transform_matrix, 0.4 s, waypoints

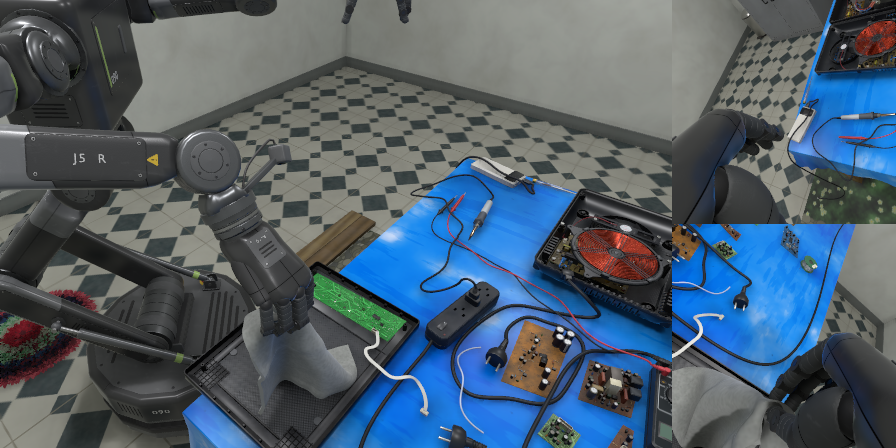R 398 -534 213, -5 6 -100, 71 -70 -8, 2, tips 17 41 122, 21 58 125, 3 58 125, -12 53 122, -28 55 109. L 600 -3 447, -1 0 -100, -100 0 1, 96, tips 15 12 123, 21 -106 124, 4 -106 125, -13 -107 122, -28 -104 102. Camera 428 -914 667, 8 77 -63, 99 -10 0
right matrix: 0.704 0.708 -0.054 0.398 0.710 -0.702 0.056 -0.534 0.002 -0.078 -0.997 0.213; gripper: 0.002; thumb: 0.017 0.041 0.122; index: 0.021 0.058 0.125; middle: 0.003 0.058 0.125; ring: -0.012 0.053 0.122; little: -0.028 0.055 0.109
left matrix: 0.001 -1.000 -0.006 0.600 -1.000 -0.001 0.003 -0.003 -0.003 0.006 -1.000 0.447; gripper: 0.096; thumb: 0.015 0.012 0.123; index: 0.021 -0.106 0.124; middle: 0.004 -0.106 0.125; ring: -0.013 -0.107 0.122; little: -0.028 -0.104 0.102

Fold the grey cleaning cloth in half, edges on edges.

right gripper: 0.000; thumb: 0.016 0.051 0.118; index: 0.021 0.050 0.122; middle: 0.005 0.054 0.123
left matrix: 0.001 -1.000 -0.005 0.600 -1.000 -0.001 0.003 -0.004 -0.003 0.005 -1.000 0.447
